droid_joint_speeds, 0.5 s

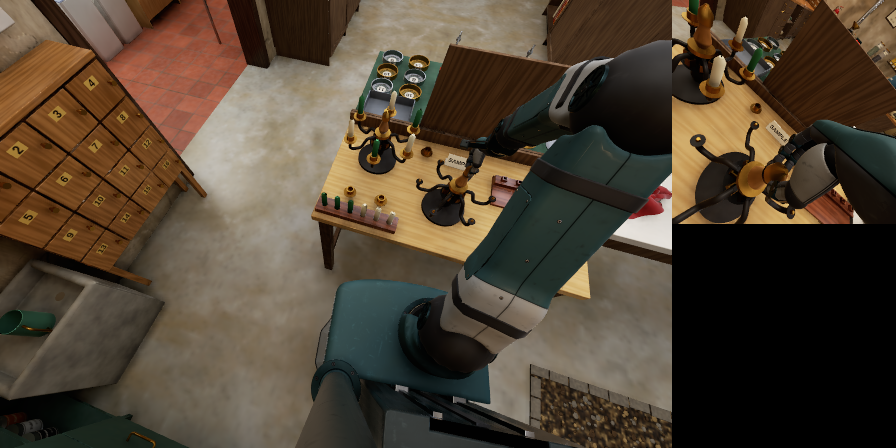R joints 16 28 113 11 -7, 560 -136 241, -18 -2 -98, 97 -19 -17, 21, tips 14 28 124, 24 64 125, 6 63 125. Torso joints 735. Base. Camera 1 184 886, 43 8 -90, 17 -98 0

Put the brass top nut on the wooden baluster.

[0.00, 0.01, 0.00, -0.02, 0.01, 0.73, -0.004, -0.035, 0.008, 0.003, 0.019, 0.004, 0.000, 0.021, 0.006, 0.000, 0.000, 0.000, 0.000]
